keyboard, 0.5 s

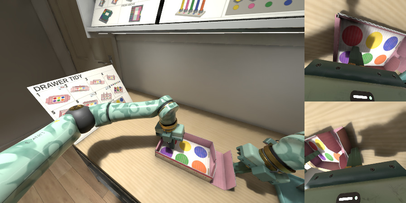R 297 417 174, -36 91 18, 78 41 -48, 0. L 91 424 276, 20 98 -7, 89 -21 -41, 0. Base. Camera 1238, 0 55 83, 100 0 0

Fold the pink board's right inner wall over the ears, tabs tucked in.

R> a2 r5 w1 i2 q4
